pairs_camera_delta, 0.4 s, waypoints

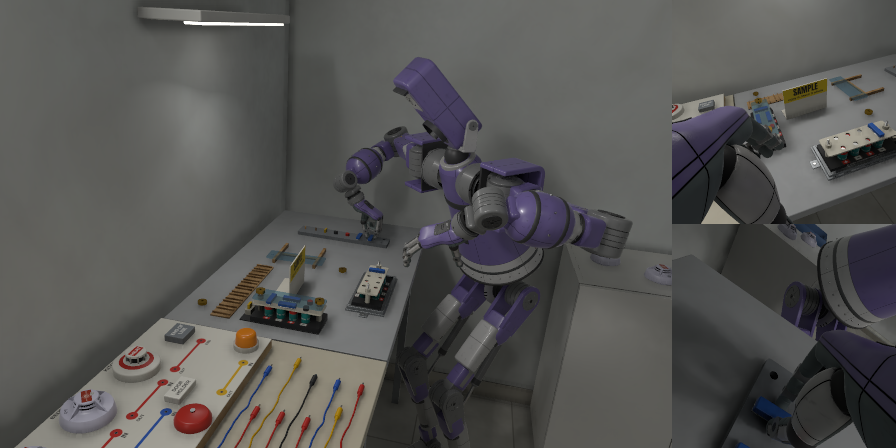R 129 42 2028, -4 94 34, 96 13 -26, 2, tips 15 34 124, 16 58 126, 7 44 72, -10 40 64. L 231 83 1314, 6 71 70, 97 14 -22, 96, tips 15 12 123, 21 -106 124, 4 -106 125, -13 -107 122. Base. Camera 1582, 5 -94 -35

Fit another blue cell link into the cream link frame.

R: position x=-1 y=-20 z=-29 rotation rx=+0.0 ry=-0.1 rz=+0.1 grip=-2 thumb thumb_x=+1 thumb_y=+11 thumb_z=-3 index index_x=+2 index_y=-11 index_z=-4 middle middle_x=+0 middle_y=+0 middle_z=-4 ring ring_x=+0 ring_y=+0 ring_z=-5 | L: position x=+0 y=+0 z=+0 | base forward=+0 left=+0 turn_left=+0.0
